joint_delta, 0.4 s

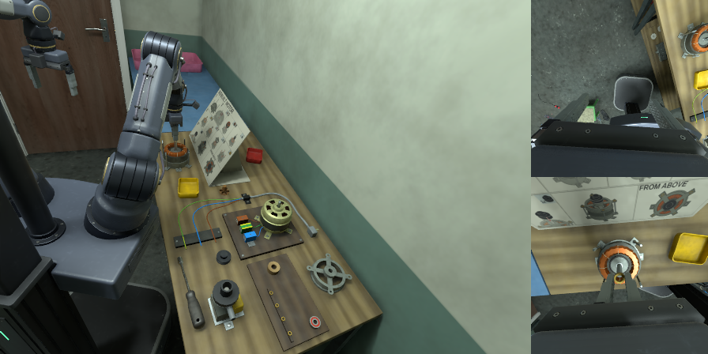R joints -20 50 -16 80 -10 54 76, 551 -129 138, 0 0 -100, -87 -49 1, 19. L joints -23 6 -8 103 -19 77 20, 381 203 340, 0 0 -100, 0 -100 0, 110. Torso joints 560. Base. Camera -442 -504 780, 79 -4 -61, 9 -98 18

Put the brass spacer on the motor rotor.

R507518500502501478499482 B500500500
